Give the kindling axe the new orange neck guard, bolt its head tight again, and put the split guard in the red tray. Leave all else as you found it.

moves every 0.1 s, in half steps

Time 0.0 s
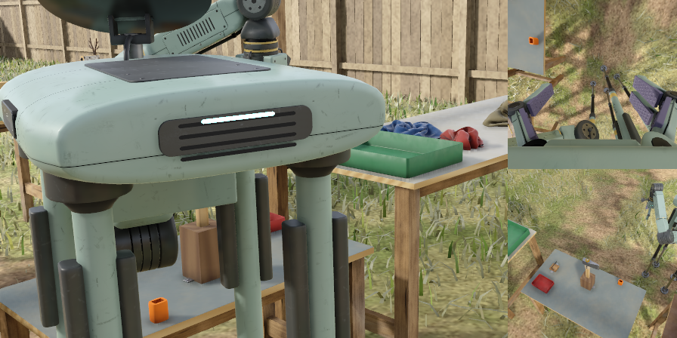C513 R503563590499600505582503443120e426544604

hold
B500499500
B501497500
B502494500
B503490500
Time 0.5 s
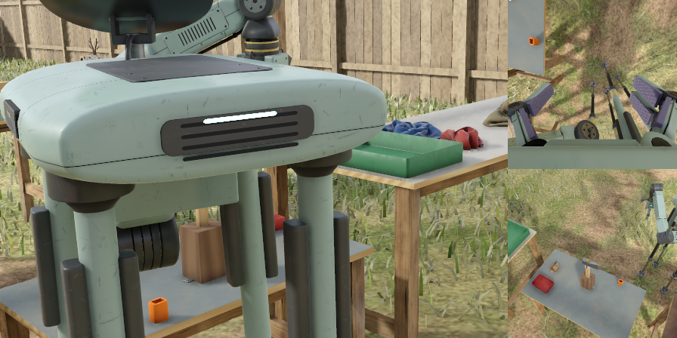C513 R504563591499600505582503443120e427544605

B504487500
B506483499
B507480499
B508478500
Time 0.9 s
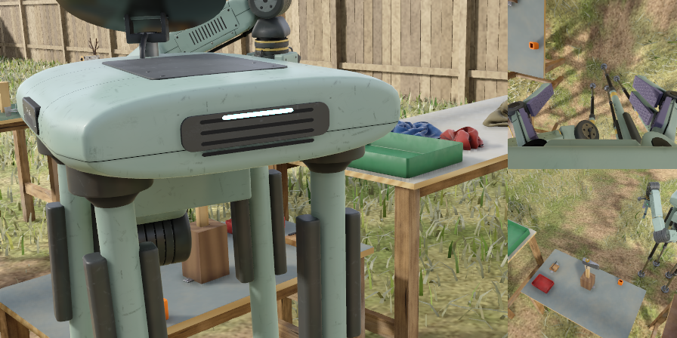C513 R509563596499600505582503442120e432544610

B508475500
B509472499
B510469499
B511466499
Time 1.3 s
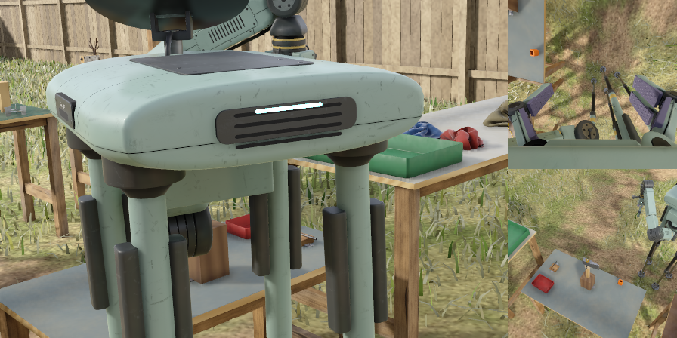C513 R518563603499600505582503442120e441544618

B512463500
B513462499
B513460499
B514459499
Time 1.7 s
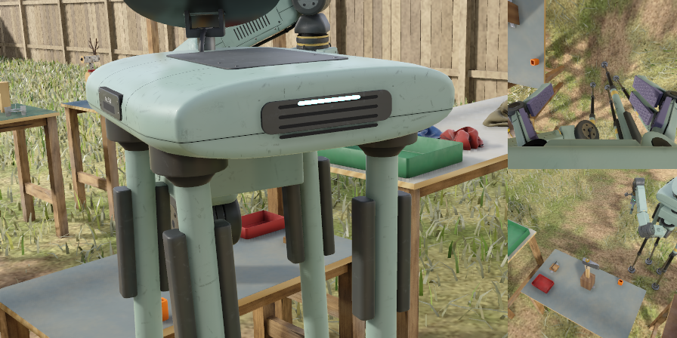C513 R531563614499600505581503442120e453544629

B514458499
B515456499
B515454499
B516452499
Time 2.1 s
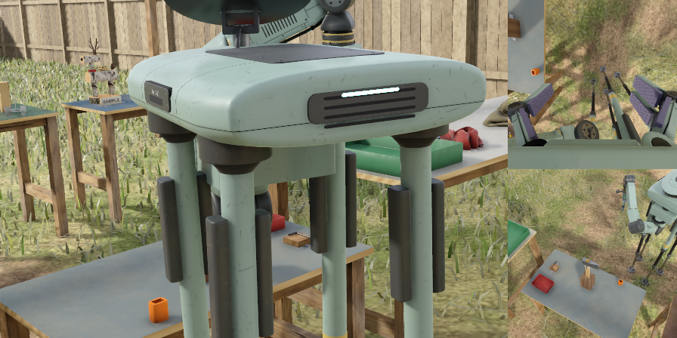C513 R545563627499600505581503442120e467544642

B515453499
B516451499
B516452499
B516452499
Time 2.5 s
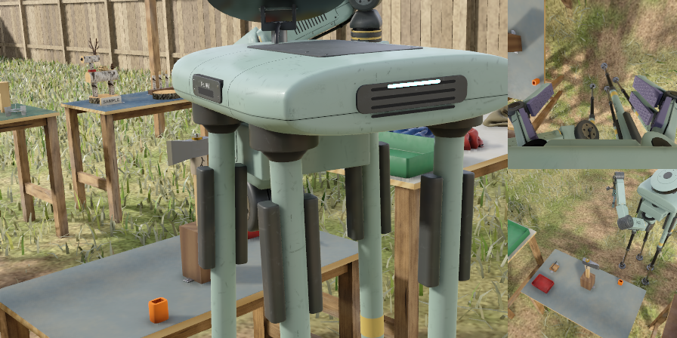C513 R559563639499600505581503442120e483544656

B515453499
B515453499
B516453499
B515454499
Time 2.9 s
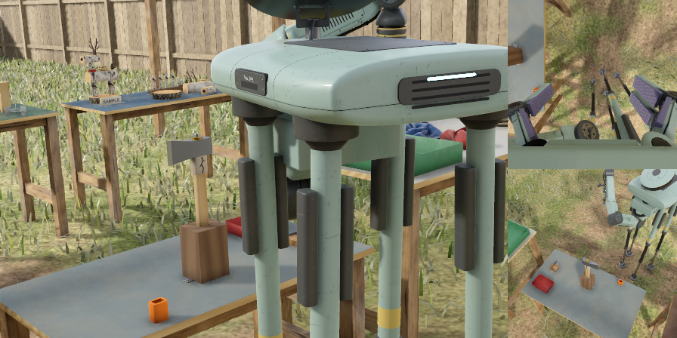C513 R576563655499600505581503441120e499544670

B515455499
B514456499
B514458499
B513460499
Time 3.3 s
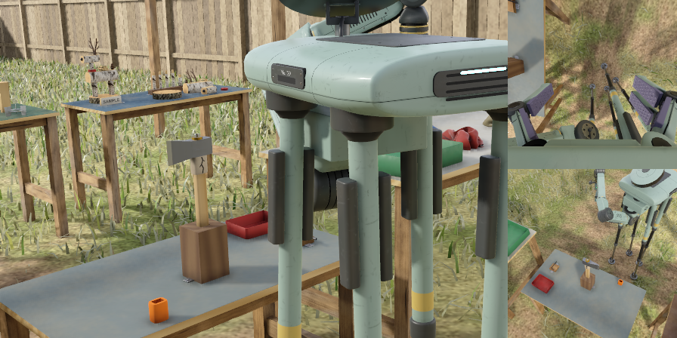C513 R591563667499600505581503441120e513544683

B513463500
B512465500
B511467499
B510469499
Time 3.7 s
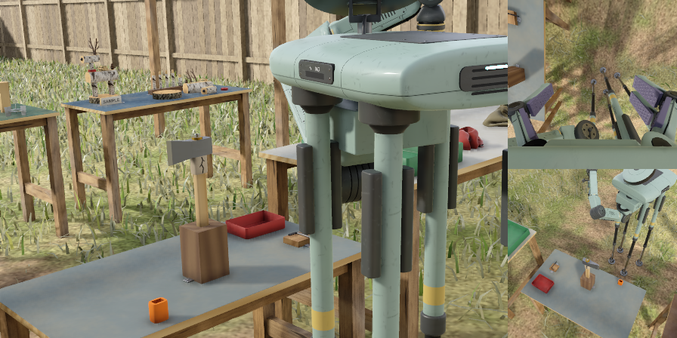C513 R602563678499600505581503441120e525544693

B509471499
B508474500
B507478500
B507481500
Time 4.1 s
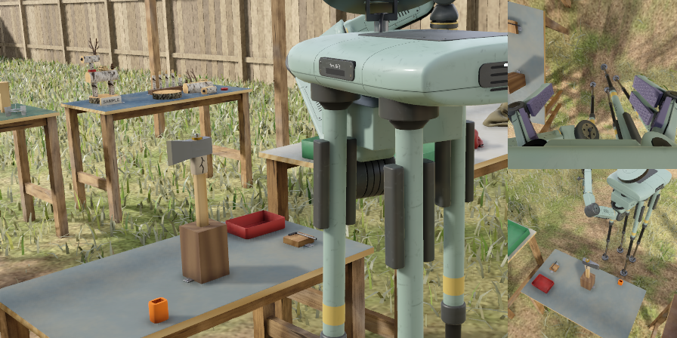C513 R611563685499600505581503441120e534544701

B506484499
B505486499
B503490500
B502493500
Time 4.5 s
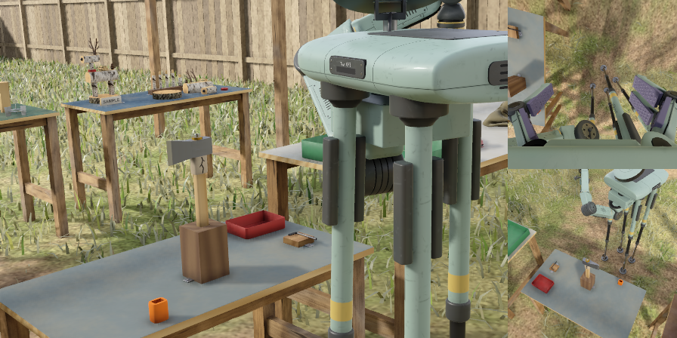C513 R616563689499600505581503441120e538544705

hold
hold
hold
R490498495492508494490
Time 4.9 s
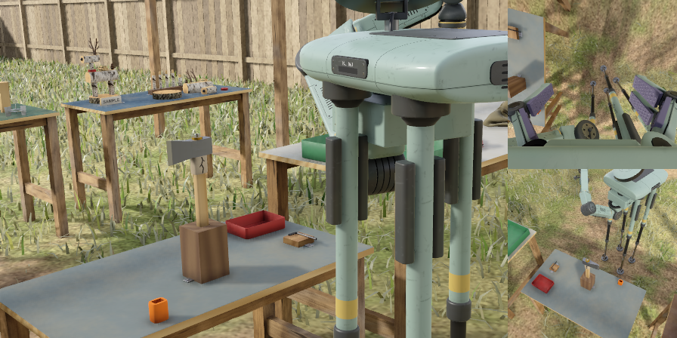C513 R616563690499600505581503441120e539544705

R482496489482518489480
R467494481468528478500
R456492473460538470475e441576520
R441488465449550457500e414588507
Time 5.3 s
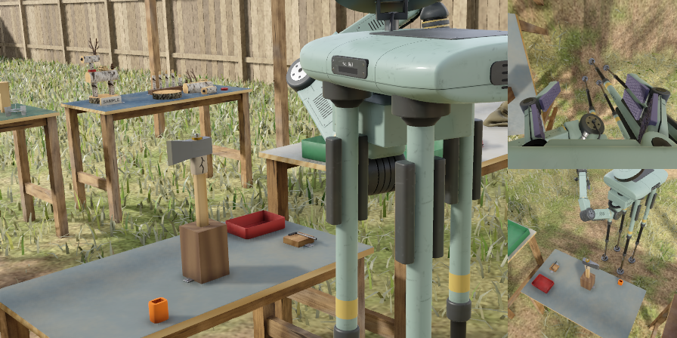C513 R612562687510599489571485431103e532555710

R431482460446560447481e405598497
R426478462452570437500e432628510
R427476466463576432485
R426478470471580425500
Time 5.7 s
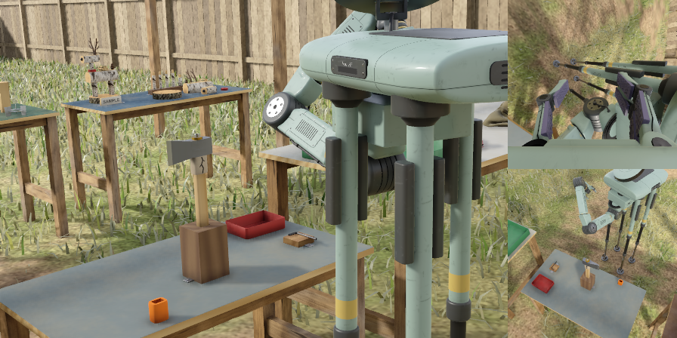C513 R598558679531580449522442422079e518580712

R427480474477578423483
R429482480483572422500
R430484484486566421484
R429486486492562417500
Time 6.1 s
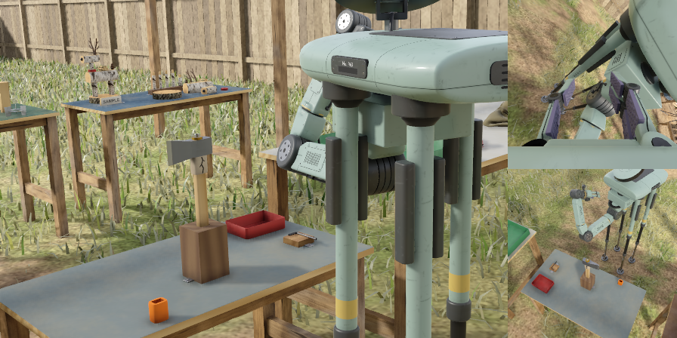C513 R583554674533553422450440438059e527606717

R428486489495560416483
R424488490498560411500
R425492494499558408485
R426496497501554408500
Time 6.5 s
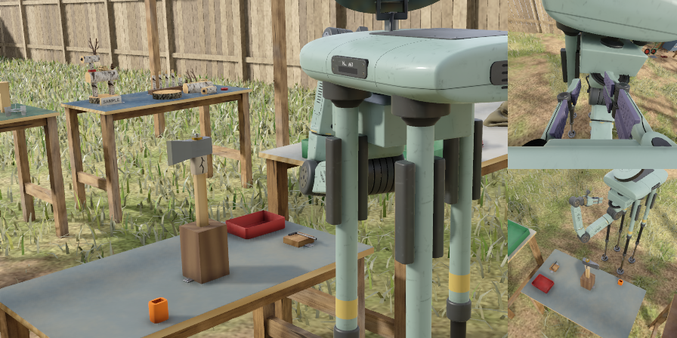C513 R566551672522530407404493475036e541622718

R429498501502550410500
R426500504503552407500
R421502507505554400500
R418506512505552398500
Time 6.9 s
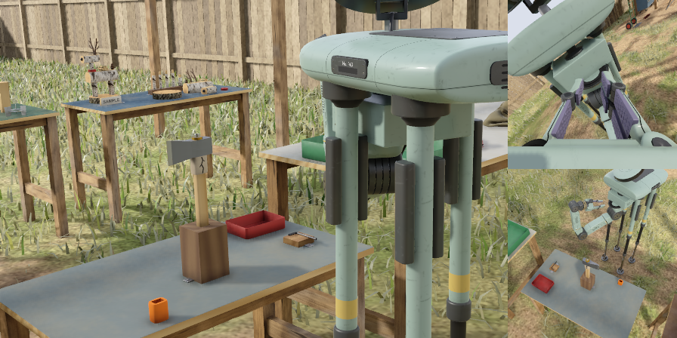C513 R551552673506523403417556508030e556626718

R420510518503552401500
R419512522504552403500
R420514526507552406500
R419518531508552408500
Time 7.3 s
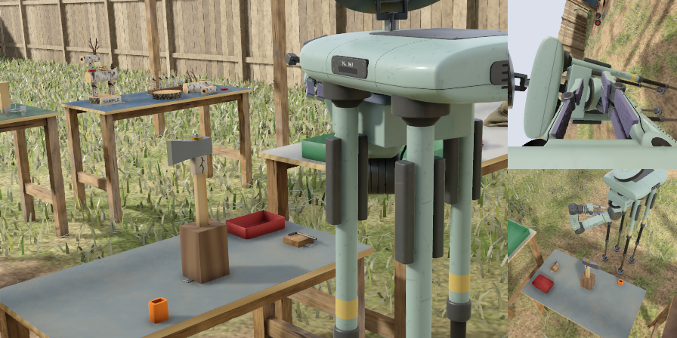C513 R536554676491526404470591528030e570621720

R421520536507552414500
R416524546509558414500
R407528553513562411500
R405530560515564412500
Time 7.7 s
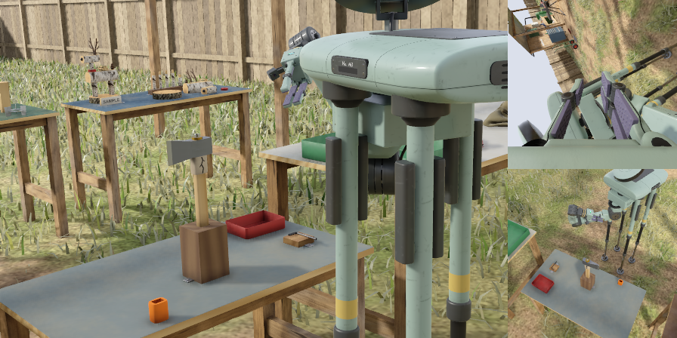C513 R520558684478541412538587531030e580606722

R408530561517564418500e531372499
R406534570520568423500e522358491
R402536578525572425500e502356485
R403534580528572433500e484348474
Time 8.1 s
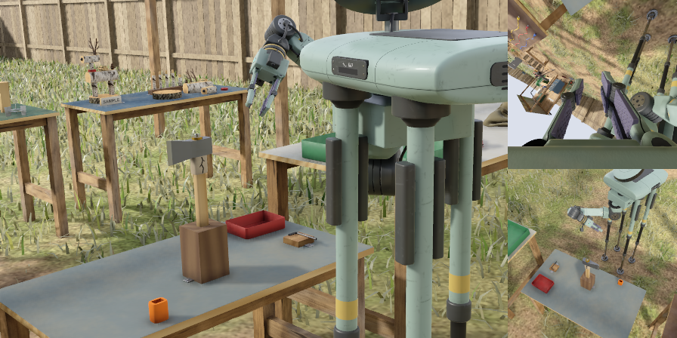C513 R500565698473565429588546509030e582580721

R403534581532572440500
R401534586535576443500e431384471
R398534591538582445500e404406473
R404532590537584449500e395422469
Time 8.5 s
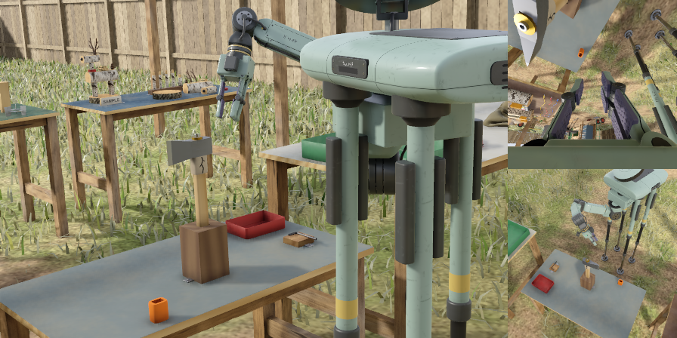C513 R478574717481591462592503460030e568556716

R416526582537584455500e389450473
R426520573535582462500e393464470
R433516562532578469500e400470466
R453510546527560479500e428478470
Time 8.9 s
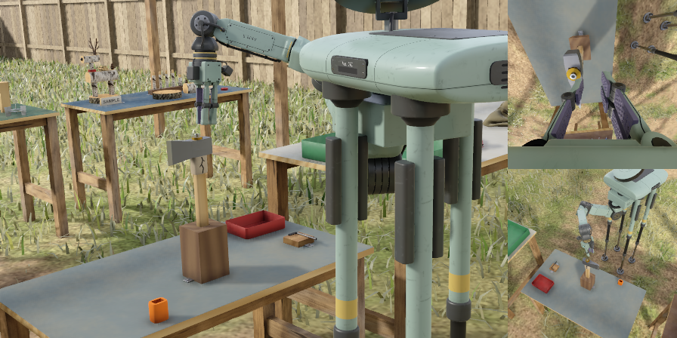C513 R462579732496599491556495417030e546548710

R471504528520540490500
R488500514511520497500
hold
hold
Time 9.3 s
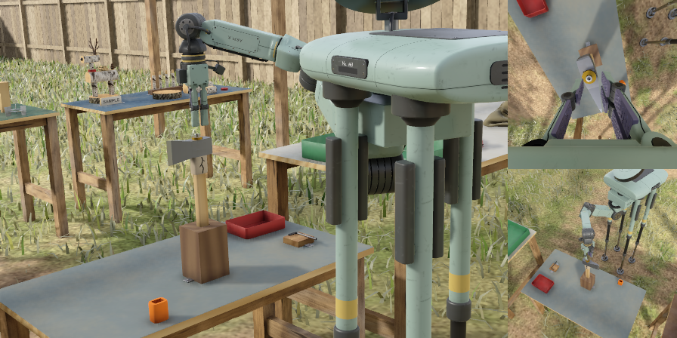C513 R459580736500600500539500408030e540546707

hold
hold
R500502500500502500500
R498504501500504500497
R499508502500510500500
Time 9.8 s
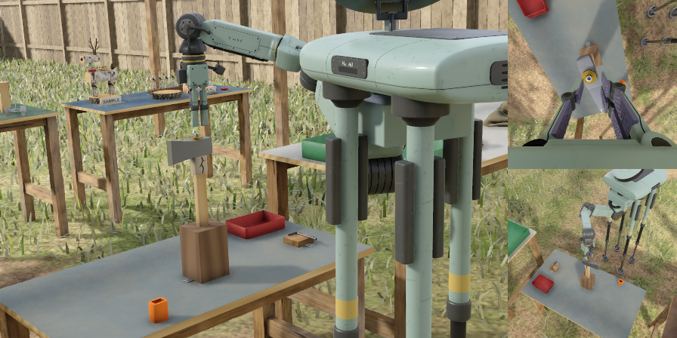C513 R459580736500600500538500408029e540546707

R499512502500516500500
R499514502500520500500
R497516503500522500500
R497516505500522500500
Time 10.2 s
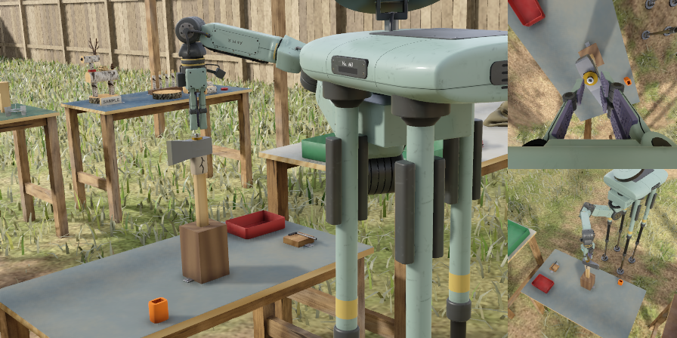C513 R458583736500600500526500403027e540547708

R499518504500522500496
R499516504500522500500
R497516503501522502495
R497514503501520502500
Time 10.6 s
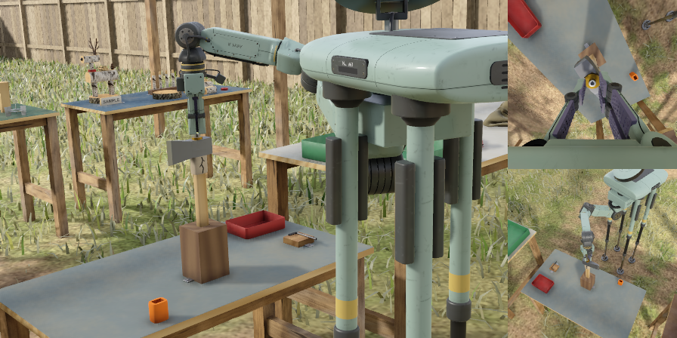C513 R458586737500600500511500401021e540547708

R499514502500518500500
R501508502498512501500
R501504502500506500500
R501502502500504500500
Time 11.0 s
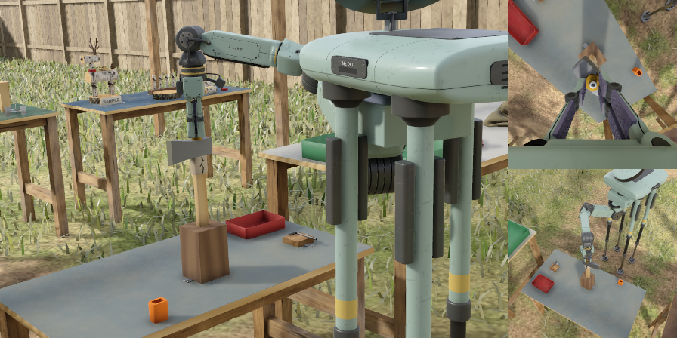C513 R458588737500600500502500400021e541548709

hold
hold
R500500500500498500479
hold
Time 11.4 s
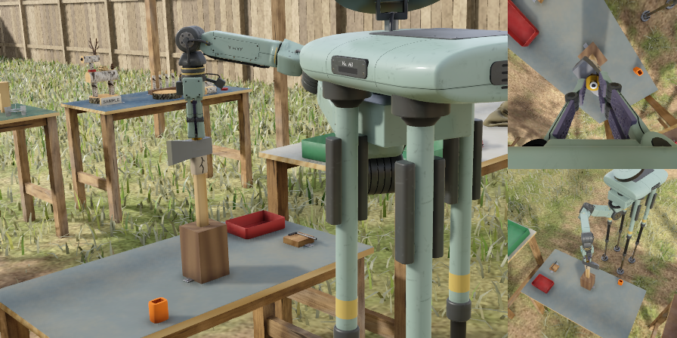C513 R458588738500600500501500400020e541548709

hold
hold
hold
hold
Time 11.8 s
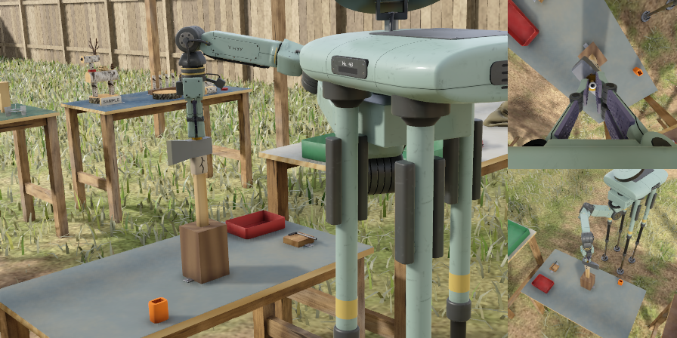C513 R458588738500600500501500400011e541548709

R500498500500498500500
R500498500500486500500
R500498500500466500500
R500498500500432500500
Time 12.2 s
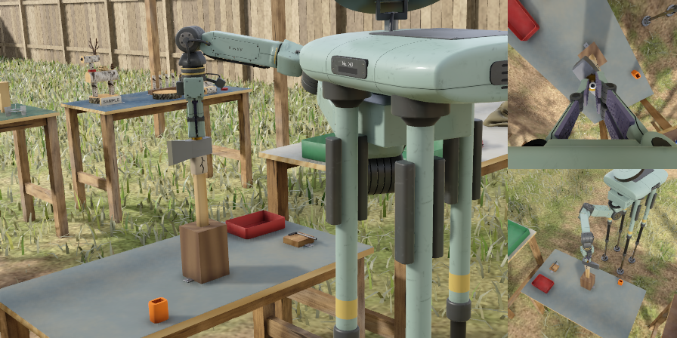C513 R458588738500600500508500400010e541548709

R498500501500402500500
R498500499500386500500
R498500499500380500500
R499500498500378500500
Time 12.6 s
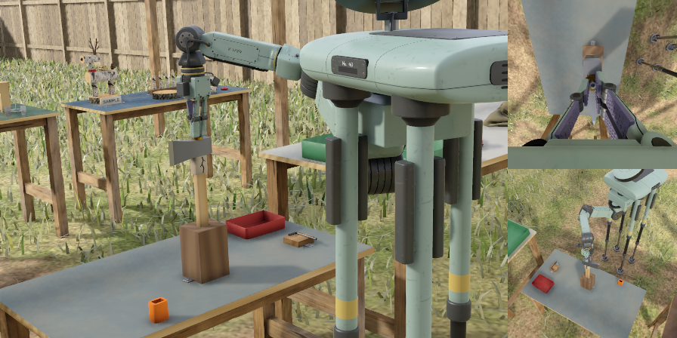C513 R457588737500600500576500435009e540552711

R500500500500382500500
R500500500500384500500
R500500500500380500500
R499500498500380500500
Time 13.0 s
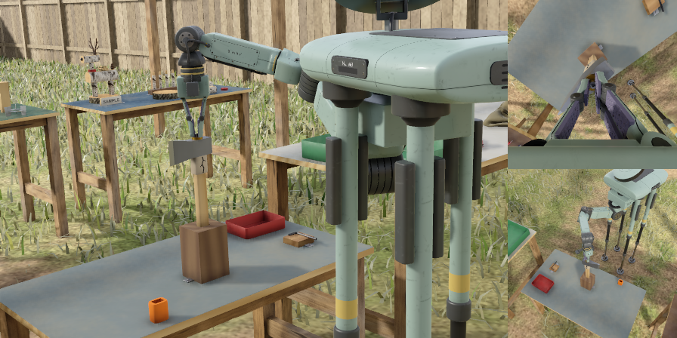C513 R457588737500600500600500503009e539555712

R499500498500382500500
R499500498500380500500
R500500500500382500500
R500500500500380500500
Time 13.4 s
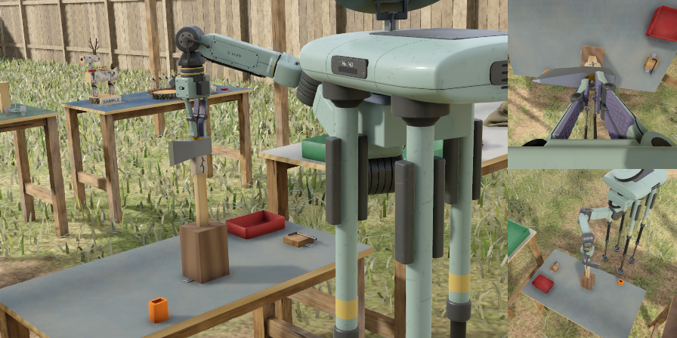C513 R457588737501600500565500576009e539558713

R500500500500382500500
R502500499500382500500
R502500501500382500500
R501500502500382500500
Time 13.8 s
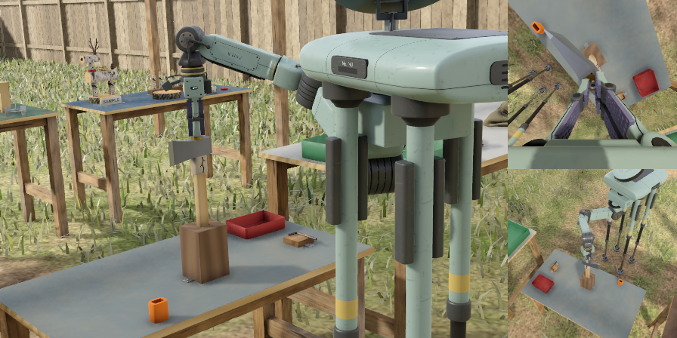C513 R458588737500600500488500599009e538560714

R500500500500380500500
R500500500500380500500
R500500500500382500500e502498499
R501500502500382500500
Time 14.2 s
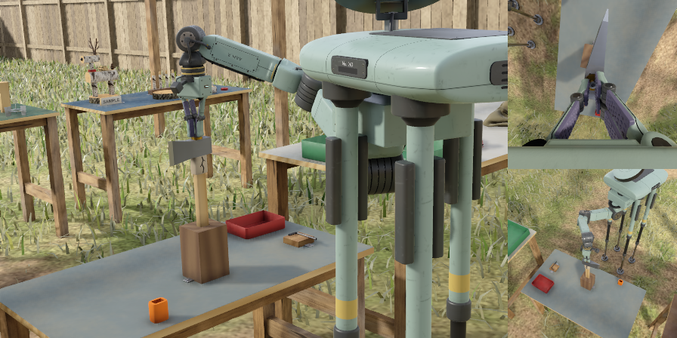C513 R458588737500600500412500548009e538561715

R501500502500384500500
R501500502500382500500
R500500500500382500500
R500500500500384500500
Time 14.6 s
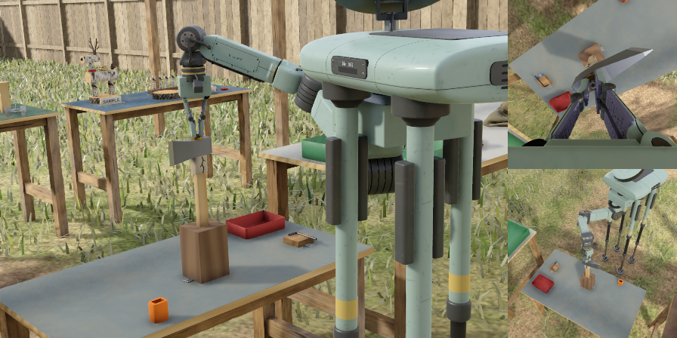C513 R458588737500600500405500468009e538562715

R498500501500386500500
R498500501500414500500
R500500500502442499500
R501500502500472500500
